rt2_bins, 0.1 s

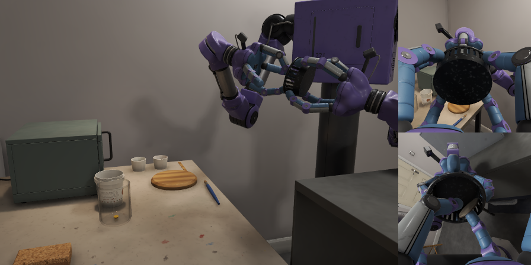R 481 -55 379, 4 93 -37, -4 -37 -93, 16, tips 0 -18 178, 146 0 158, 0 17 179, -144 0 160. L 480 -13 385, -3 -97 26, -70 21 69, 95, tips 0 56 179, 61 0 179, 0 -58 179, -55 -1 179. Camera 1424 273 440, -81 -54 -21, -56 83 -1

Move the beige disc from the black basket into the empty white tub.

0 128 128 128 128 128 128 237 128 129 128 128 128 128 128 126 128 128 128 128 128 128 128 128 128 128 150 128 128 128 128 128 128 128 128 128 128 128 128
